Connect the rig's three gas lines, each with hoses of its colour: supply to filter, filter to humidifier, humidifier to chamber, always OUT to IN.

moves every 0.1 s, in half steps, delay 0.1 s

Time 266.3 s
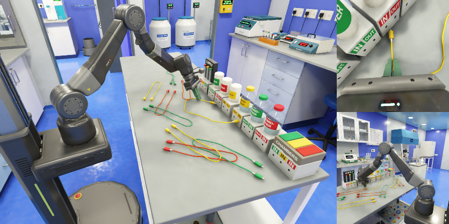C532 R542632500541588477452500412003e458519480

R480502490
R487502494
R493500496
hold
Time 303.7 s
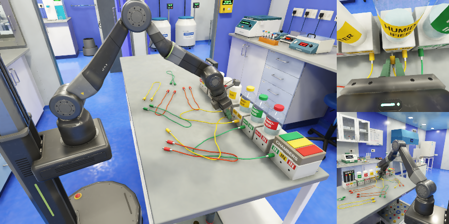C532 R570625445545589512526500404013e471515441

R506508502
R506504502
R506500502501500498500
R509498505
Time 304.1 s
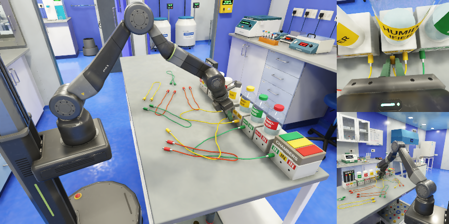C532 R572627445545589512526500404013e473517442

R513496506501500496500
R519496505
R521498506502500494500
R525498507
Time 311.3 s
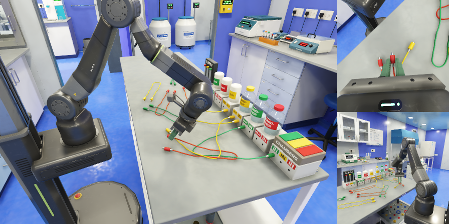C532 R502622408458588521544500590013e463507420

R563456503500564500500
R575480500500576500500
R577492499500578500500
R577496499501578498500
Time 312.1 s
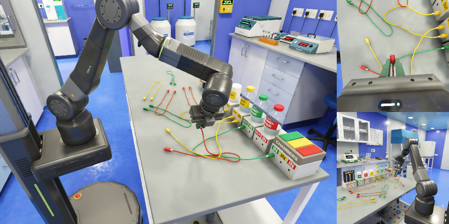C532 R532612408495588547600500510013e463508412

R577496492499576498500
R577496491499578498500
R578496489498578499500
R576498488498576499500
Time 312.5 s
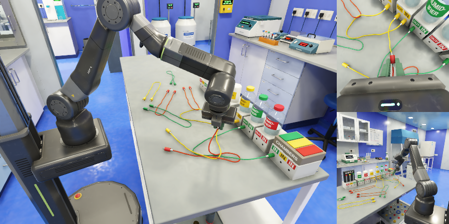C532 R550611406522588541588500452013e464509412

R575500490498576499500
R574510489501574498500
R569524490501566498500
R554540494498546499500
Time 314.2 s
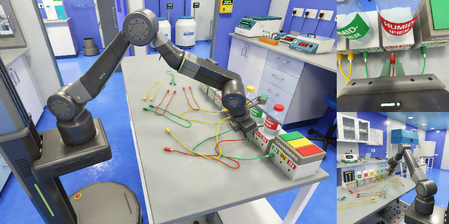C532 R580624404545589512527500404013e478521419

R507510504
R505506504
R505502504
R507500504
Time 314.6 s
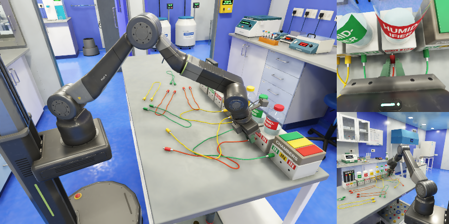C532 R582627404545588512526500404013e481524420

R509498505501500498500
R513498504501500496500
R517498505
R523496506500502494500
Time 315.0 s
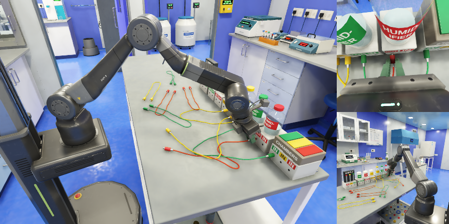C532 R583627404544589513527501404013e481525420

R523498508500502492500
R526498509
R531498509
R535496510501500490500
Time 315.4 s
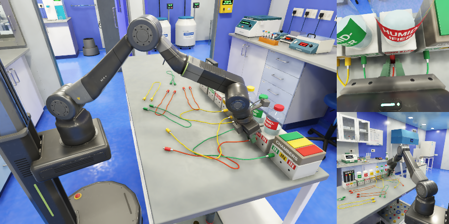C532 R583627405545588513526501403013e482526420

R539498511
hold
hold
R512498503500500494500
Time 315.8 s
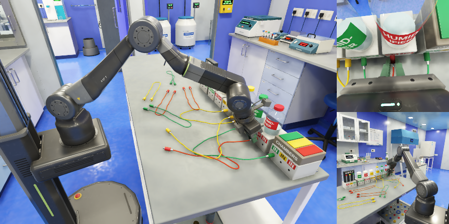C532 R584627405545588513526501404013e483527420

R496500499499500498500
R494500500
R494500500
hold
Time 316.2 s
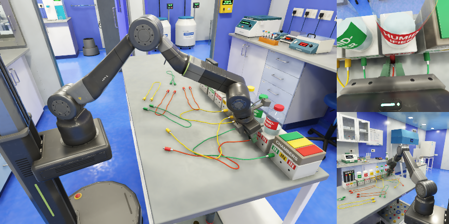C532 R584627405545588512526500403013e482525420

hold
R496500501500500500513
hold
hold
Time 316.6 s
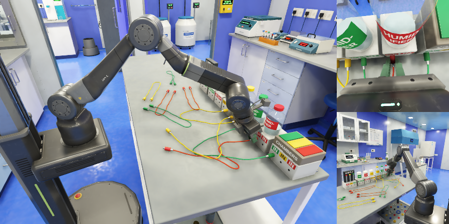C532 R584627405546588512526500403013e482525420

hold
hold
R496496501
R492486500
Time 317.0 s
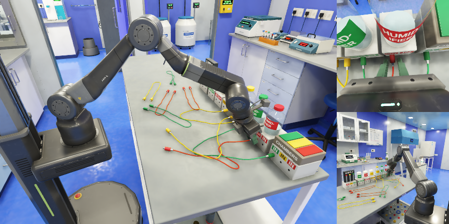C532 R584627405546588512526500403026e481525420

R486468498
R466454501500492500500
R444448507500478500500
R422456518501460498500
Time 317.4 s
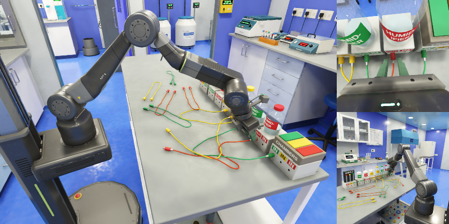C532 R581621405545588513528500404026e478520420

R405474529503442497500
R394488537503432497500
R392494536502428499500
R392498538502428499500
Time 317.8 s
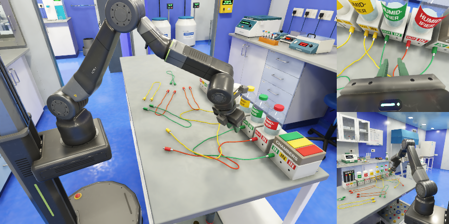C532 R561615410539587531563500422026e466510417

R390498538504428499500
R388498535504428499500
R388498535504428499500
R389498533504428501500
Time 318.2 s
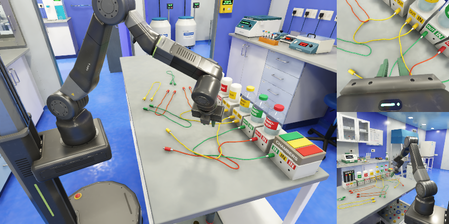C532 R538615418518586548594499466026e460505416

R387498533504428501500
R390502529506428502500
R395504527503432503500
R411510523503442503500
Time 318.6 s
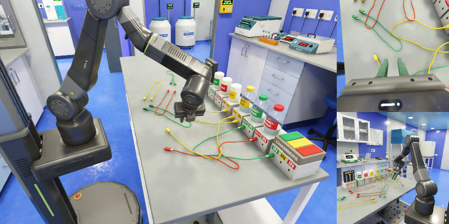C532 R514615424491584553598499518026e456501418

R431518518501456502500
R454522510501472502500
R476520506502486501500
R491514504500494500500
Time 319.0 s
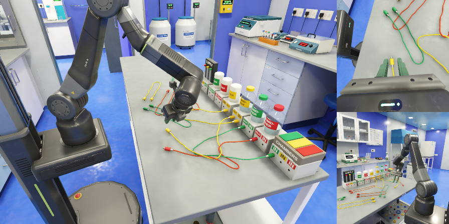C532 R499619428472583549587500550026e455501421

R498508501
hold
hold
hold
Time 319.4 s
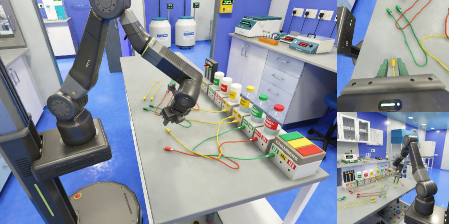C532 R498621428471583548585500552026e457502421

R498512499
R498528499
R498538499500502500500
R498538499
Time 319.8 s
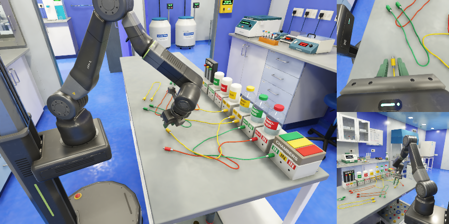C532 R499625428471583548585500552026e459503421

R498530499
R498522499
R498514499
R498506501
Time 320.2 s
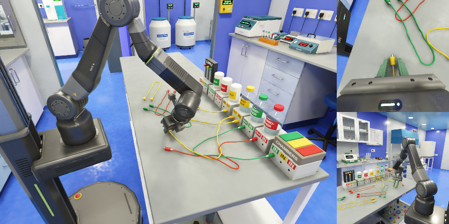C532 R499631428471583548586500551026e464507420

R498502501
hold
hold
R498498501500500500474
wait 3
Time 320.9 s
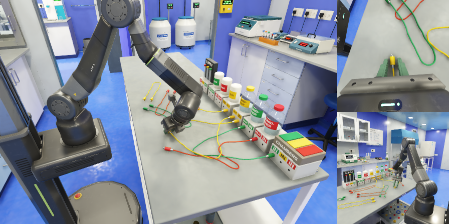C532 R499632428471583548586500551026e464508420

hold
hold
hold
hold
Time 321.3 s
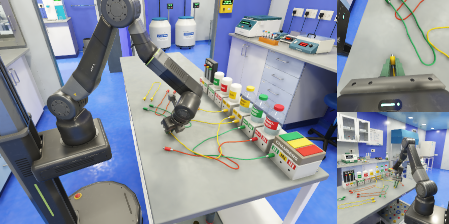C532 R499632428471583548586500551013e464508420

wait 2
R496476499
R498450499
R503428497498504499500
R515418490500512500500
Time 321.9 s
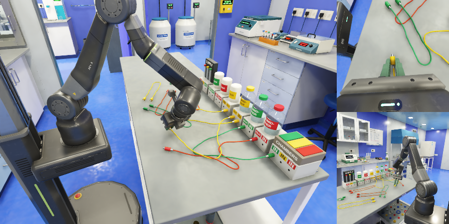C532 R499625428471583548586500551013e461505420

R547428472500530500500
R577446453500548500500
R596470440502560501500
R602488433500566500500
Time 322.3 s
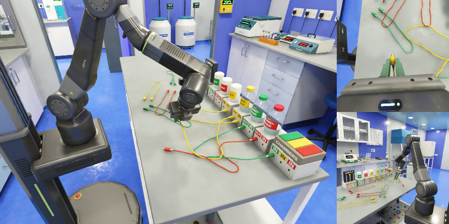C532 R512611420485583554597500526013e454501417

R604498432501566498500
R604498433499566498500
R602498431498568499500
R603498429498568499500
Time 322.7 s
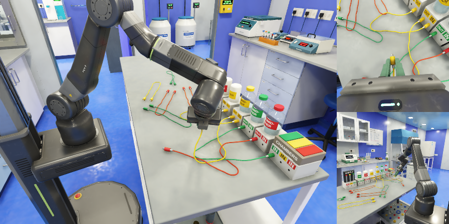C532 R535610405512583554597501477013e459505408

R603498427501566498500
R603498427501566498500
R602498427499566498500
R602500427499566498500
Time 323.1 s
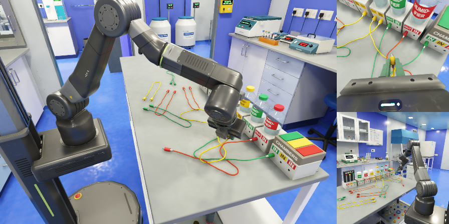C532 R558610389537583542574501433013e465511403

R599506430498564499500
R591516436498558499500
R576530453499546498500
R556542470499532498500
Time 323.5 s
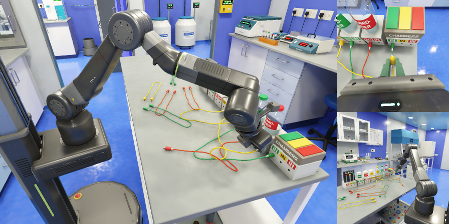C532 R578613374551583522537501407013e473520401

R535542487498518499500
R519536497498508499500
R508524502
R501514502
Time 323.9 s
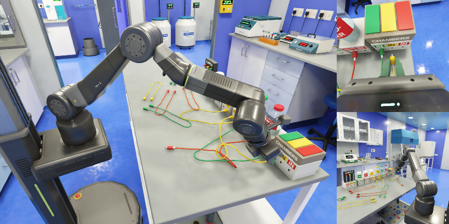C532 R586621371554583515526501403013e480528401

R499504502
hold
hold
hold
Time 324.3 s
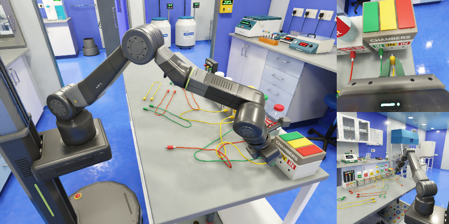C532 R586623371554583515526500403013e481530401

hold
hold
hold
R507500504
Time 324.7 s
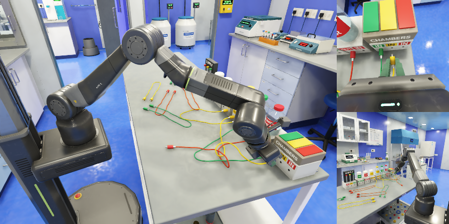C532 R586623371554583515526500403013e481530401

R515504506
R519508507
R515508506
R512510503
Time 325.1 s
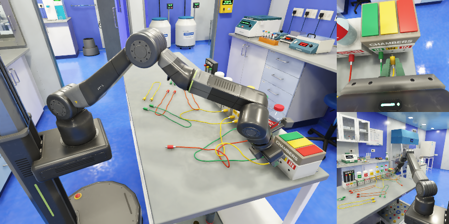C532 R590624372554583515526500403013e483532401

R508510502
R506506502
R503502503
R505500504499500498500
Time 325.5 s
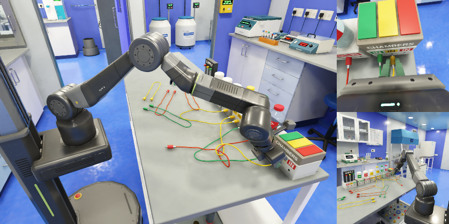C532 R592627372554583515526500403013e485535401

R507498504
R511496505501500498500
R515496506501500496500
R519496505
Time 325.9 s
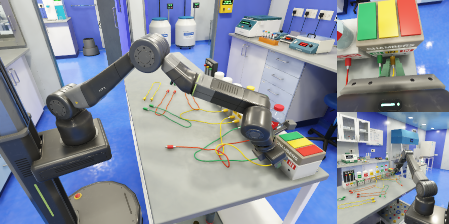C532 R592627372553583515526500403013e486536401

R521498508502500494500
R523498508
R526496509500500492500
R530496511
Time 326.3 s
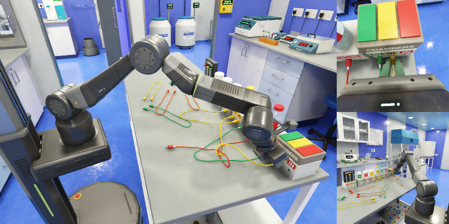C532 R593627373554583516527501404013e486538401

R534496512
R534496512501502490500
hold
hold
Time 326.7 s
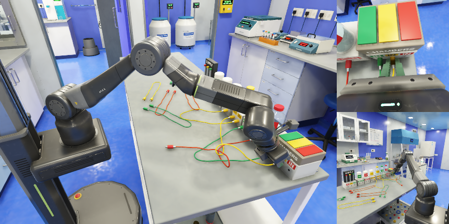C532 R594627373554583516527501404013e487539401

R509498505499500496500
R496500501498500499500
R494500500
hold
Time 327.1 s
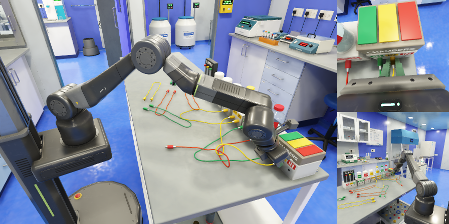C532 R594627373554583515527500404013e487537402

R495500503
hold
R495500503499500502513
hold
hold
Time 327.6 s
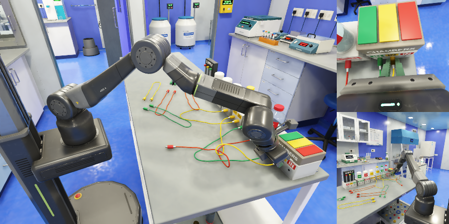C532 R594627373554583515526500404013e486537402

hold
hold
hold
R496492501
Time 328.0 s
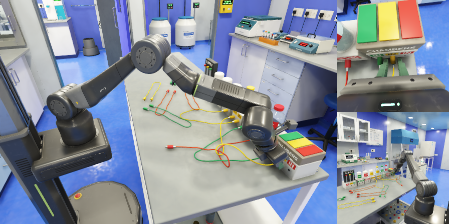C532 R594627373554583515526500404026e486537402

R488476499
R478456496501504498500
R459446499501520498500
R443448503500538500500
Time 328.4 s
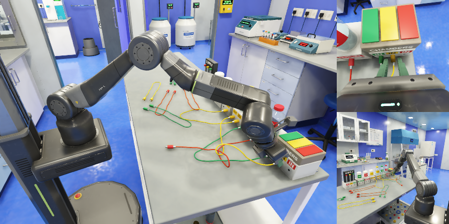C532 R592622372554583514525500403026e484533402

R437466509499554502500
R439486512499562502500
R442496513500562500500
R444498513498560499500
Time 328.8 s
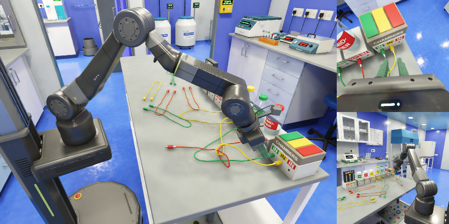C532 R579615374555583494488500401026e474518410

R444498513498558499500
R444498515500558500500
R442498515501560498500
R437498516500566500500
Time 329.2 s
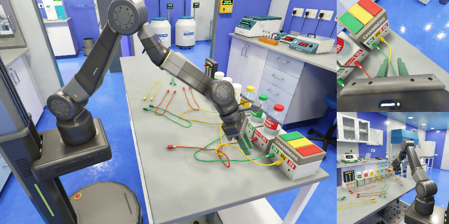C532 R567615377547583470447500415026e469512418

R429496517500572500500
R424496518498576499500
R422498520500576500500
R421500524500576500500
